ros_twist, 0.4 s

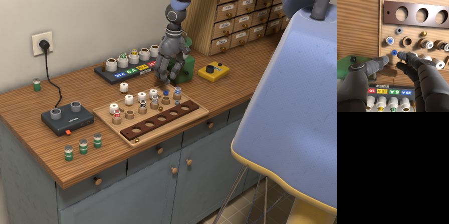R 553 -67 949, 0 0 -100, 23 97 0, 20, tips 0 -22 176, 15 20 178, -15 20 178. Camera -201 1221 1817, 41 -71 -57, -83 -55 9

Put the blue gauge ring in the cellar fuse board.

twist: {linear: {x: 0.002, y: -0.001, z: -0.076}, angular: {x: 0.00, y: 0.00, z: -0.12}}
gripper: {position: 0.020}
thumb: {thumb_x: 0.000, thumb_y: 0.000, thumb_z: 0.000}
index: {index_x: 0.000, index_y: 0.000, index_z: 0.000}
middle: {middle_x: 0.000, middle_y: 0.000, middle_z: 0.000}
